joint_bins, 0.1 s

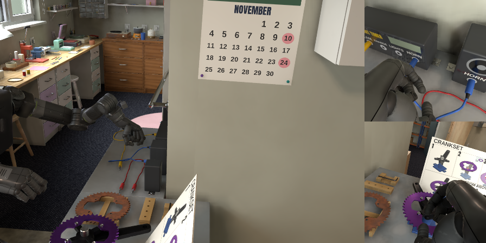R joints 107 103 -85 131 -99 44 -133, 424 -348 1022, 34 38 -86, 94 -13 31, 7, tips 17 31 106, 18 62 108, 6 44 74, -10 40 66, -22 39 60. L joints 59 38 -36 105 38 -96 92, 584 218 912, 21 -45 -87, -70 -69 19, 6, tips 18 -31 106, 18 -63 107, 7 -43 74, -10 -41 65, -22 -39 57. Torso joints 216. Base. Camera 873 -1157 1578, -6 93 -36, 100 8 4

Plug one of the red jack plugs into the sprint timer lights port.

128 128 128 128 128 128 128 18 128 128 128 128 128 128 128 128 128 128 128 128 128 128 128 130 121 122 128 126 132 120 17 128 128 128 128 128 128 128 128 128 128 128 128 128 128 128 128 128 128 128
